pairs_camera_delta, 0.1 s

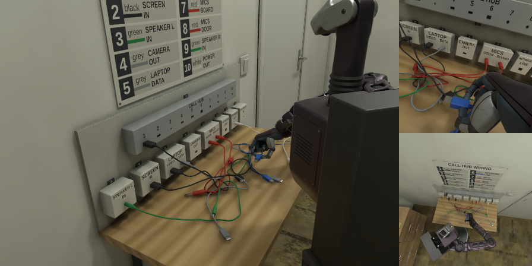R 201 86 1012, -25 97 4, -76 -22 61, 4, tips 15 27 91, 17 50 92, 5 37 55, -8 33 49, -18 33 45. Base. Camera 1422, -5 -92 -40

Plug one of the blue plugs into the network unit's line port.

position x=+0 y=-11 z=-2 rotation rx=+0.0 ry=+0.0 rz=-0.1 grip=-4 thumb thumb_x=+1 thumb_y=+11 thumb_z=-6 index index_x=+1 index_y=-12 index_z=-7 middle middle_x=+0 middle_y=+1 middle_z=-2 ring ring_x=+0 ring_y=+1 ring_z=-1 little little_x=+0 little_y=+1 little_z=-2 | base forward=+0 left=+0 turn_left=+0.0
